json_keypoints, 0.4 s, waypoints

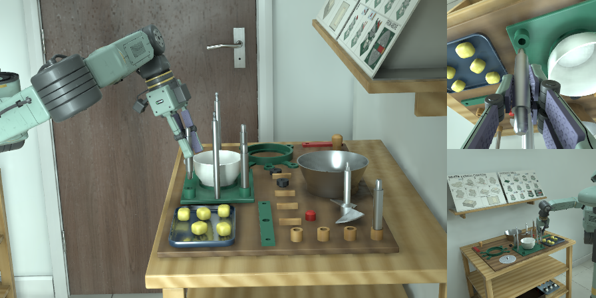R 632 69 139, 36 -12 -93, 31 95 0, 17. Base. Camera 741 -1438 589, -2 96 -29, 100 1 -3
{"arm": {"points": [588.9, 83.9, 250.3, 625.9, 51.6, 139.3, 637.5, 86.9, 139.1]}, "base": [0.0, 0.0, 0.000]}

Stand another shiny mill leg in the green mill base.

{"arm": {"points": [588.8, 83.8, 246.8, 628.4, 60.0, 135.5, 634.7, 79.3, 135.5]}}
